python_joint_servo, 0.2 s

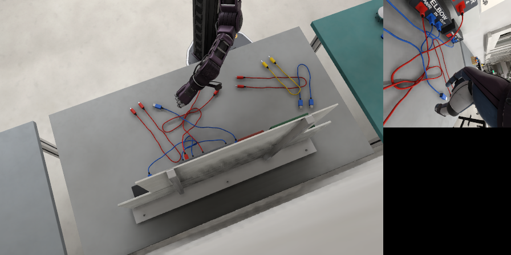R joints 25 12 60 83 -45 -71 4, 296 -589 940, -40 -11 -91, 26 -97 0, 28, tips 13 11 104, 13 67 105, 6 36 63, -8 34 55, -18 33 50. Torso joints 822. Base. Camera 689 -861 2058, -24 19 -95, 66 75 -2
arm.servo_j([0.436, 0.201, 1.053, 1.443, -0.777, -1.233, 0.071])
arm.gripper.move(0.028)
arm.move_thumb(0.013, 0.011, 0.104)
arm.move_index(0.013, 0.067, 0.105)
arm.move_middle(0.006, 0.036, 0.063)
arm.move_ring(-0.008, 0.034, 0.055)
arm.move_little(-0.018, 0.033, 0.050)
torso.move(0.822)
base.move(0.000, 0.000, 0.000)

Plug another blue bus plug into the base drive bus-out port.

arm.servo_j([0.328, 0.308, 1.037, 1.308, -0.760, -1.114, -0.016])
arm.move_thumb(0.012, 0.011, 0.105)
arm.move_index(0.013, 0.068, 0.105)
arm.move_middle(0.006, 0.037, 0.062)
